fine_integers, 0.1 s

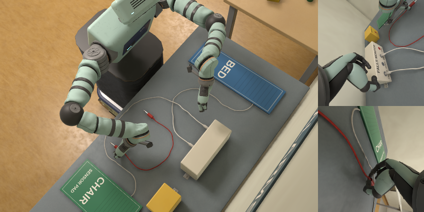R 409 -444 818, -43 2 -90, -4 -100 0, 4, tips 14 26 91, 16 48 92, 6 37 58. L 612 -85 985, 18 9 -98, -45 90 0, 14, tips 14 -21 90, 14 -59 91, 5 -36 62. Base. Camera 882 -588 2280, -30 27 -92, 77 64 -6
40932,-44392,81752,-30519,583,6953,396,1436,2594,9078,1631,4835,9218,573,3664,5785,61193,-8531,98530,-6748,28688,695,1409,1410,-2074,9044,1415,-5857,9136,550,-3629,6236,0,0,0

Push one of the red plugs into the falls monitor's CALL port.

41395,-43930,83748,-30781,-875,6915,38,1566,3879,8448,1751,3668,8556,574,3664,5573,61184,-8525,98537,-6750,28686,691,1440,1441,-2054,9013,1373,-5909,9128,551,-3608,6234,7,0,1
